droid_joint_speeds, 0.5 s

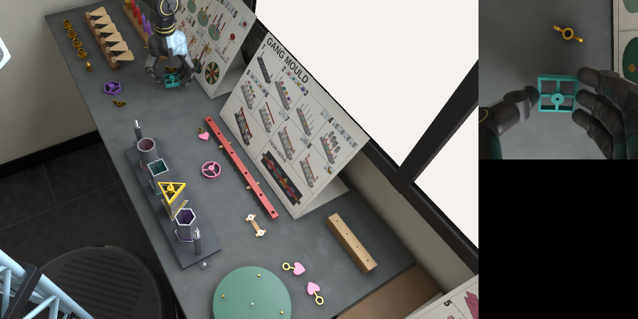R joints 6 80 -7 89 30 13 24, 687 -133 47, 1 -2 -100, 50 -87 2, 44, tips 0 -36 175, 30 30 177, 0 32 178, -30 31 177. Torso joints 875. Camera -172 -514 905, 57 9 -82, 23 -97 6

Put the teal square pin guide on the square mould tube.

[0.06, -0.17, 0.04, 0.23, -0.02, -0.07, -0.05, 0.80, 0.000, 0.000, 0.000, 0.000, 0.000, 0.000, 0.000, 0.000, 0.000, 0.000, 0.000, 0.000, 0.000]
